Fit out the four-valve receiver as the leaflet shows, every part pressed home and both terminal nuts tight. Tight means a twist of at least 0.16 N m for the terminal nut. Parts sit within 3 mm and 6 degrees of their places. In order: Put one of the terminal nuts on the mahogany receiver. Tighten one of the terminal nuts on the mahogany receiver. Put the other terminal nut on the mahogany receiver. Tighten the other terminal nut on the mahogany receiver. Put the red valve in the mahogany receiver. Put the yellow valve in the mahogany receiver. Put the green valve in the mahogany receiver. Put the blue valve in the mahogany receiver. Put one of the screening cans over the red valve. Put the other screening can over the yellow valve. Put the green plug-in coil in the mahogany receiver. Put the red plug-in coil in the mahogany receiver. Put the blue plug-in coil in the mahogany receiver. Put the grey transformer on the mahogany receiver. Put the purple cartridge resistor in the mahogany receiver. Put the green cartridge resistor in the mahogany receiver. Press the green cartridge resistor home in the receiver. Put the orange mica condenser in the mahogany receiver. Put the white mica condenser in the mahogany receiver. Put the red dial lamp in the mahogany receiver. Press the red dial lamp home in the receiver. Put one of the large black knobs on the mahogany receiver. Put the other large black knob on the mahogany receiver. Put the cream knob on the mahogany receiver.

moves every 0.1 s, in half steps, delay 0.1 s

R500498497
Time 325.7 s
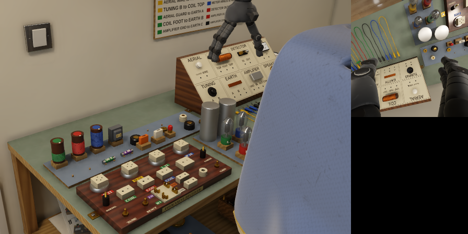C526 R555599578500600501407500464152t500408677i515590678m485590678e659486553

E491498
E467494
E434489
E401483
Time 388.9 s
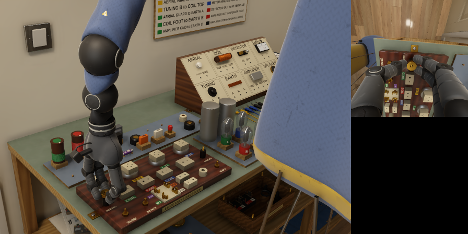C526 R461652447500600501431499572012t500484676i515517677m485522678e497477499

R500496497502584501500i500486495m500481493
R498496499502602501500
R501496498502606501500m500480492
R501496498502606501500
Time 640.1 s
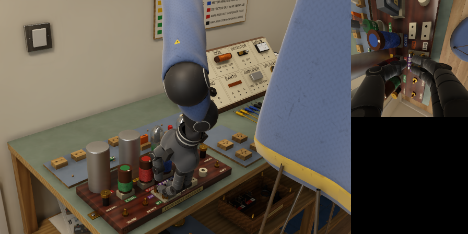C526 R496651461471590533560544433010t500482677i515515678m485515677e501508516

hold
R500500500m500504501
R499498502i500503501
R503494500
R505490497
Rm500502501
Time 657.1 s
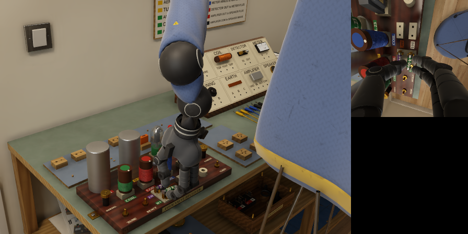C526 R501651457483597517566524429012t500482677i515517678m485517679e514512534

hold
hold
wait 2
Rt500506500i500494500m500494500
hold
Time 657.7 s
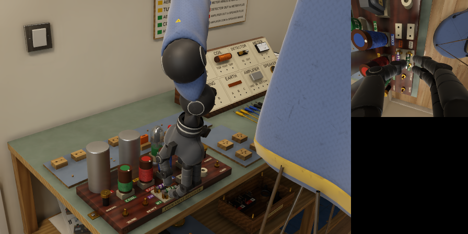C526 R502649456483597517566524429012t500482677i515517678m485517679e513511533

Rt500506500i500494500m500494500
Rt500506499i500494499m500494499
Rt500506498i500495498m500495498
R500504497t500517492i500486494m500486494
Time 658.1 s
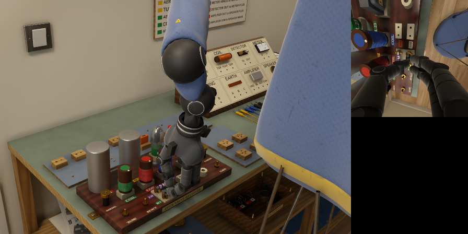C526 R502649456483597517566524429000t500490677i515510678m485510678e513511533

R500508497t500527484i500478489m500478489
R500510497t500532478i500474485m500474485
R501512496t500526484i500479489m500479489
R501514496t500519488i500485492m500485492
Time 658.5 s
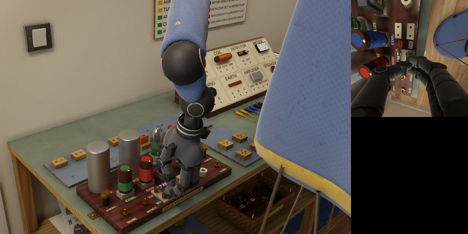C526 R502651456483597517566524429000t500497674i515504676m485504676e513512533

R500514497t500513492i500489495m500489495
R498512499t500507495i500494497m500494497
R497514500t500501499i500498499m500498499
R497518500t500496501i500503501m500502501
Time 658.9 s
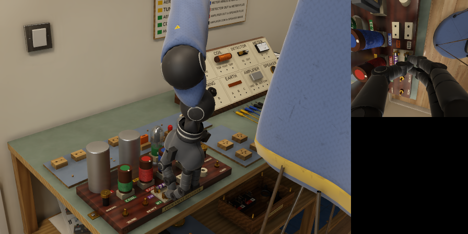C526 R502653455483597517566524429000t500497673i515504676m485505676e513514533

R496518502t500508495i500491496m500491496
R496522502t500520487i500481490m500481490
R496524502t500523485i500477487m500477487
R496522502t500517489i500481490m500481490
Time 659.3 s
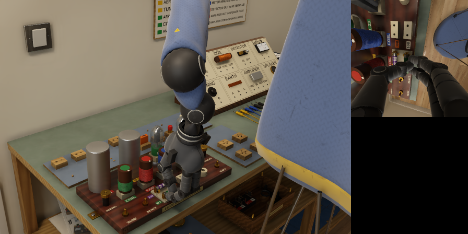C526 R503655455483597517566524429000t500500669i515506676m485506676e513516533

R496518505t500513491i500485492m500485492
R500498497t500508495i500490496m500490496
Rt500503498i500494499m500494499
Rt500498501i500498500m500498500
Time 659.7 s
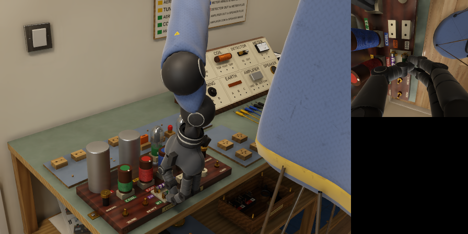C526 R503656455483597517566524429000t500501669i515504674m485504674e513517533

R500500500t500492503i500503502m500502501
Rt500488505i500507504m500506503
Rt500488505i500506503m500506503
Rt500491503i500503501m500503501
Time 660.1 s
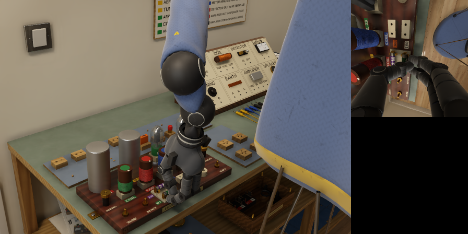C526 R503655454483597517566524429000t500499669i515507677m485507677e513517532

R497484503t500505497i500488494m500489494
R495460506t500518489i500476487m500477487
R493434518497500500500t500522486i500476486m500476486
R489414535t500515490i500483491m500484491e546418557
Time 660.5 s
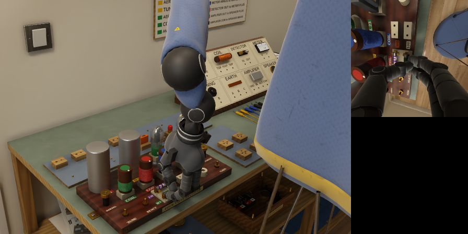C526 R502652455483597517566524429000t500499668i515505676m485505675e513514533

R482408556494498500500t500483508i500507505m500508505e577412580
R476412572489498501500t500482508e607420600
R473426582486500501500t500483507i500507504
R469434586486500501500i500503501m500502501
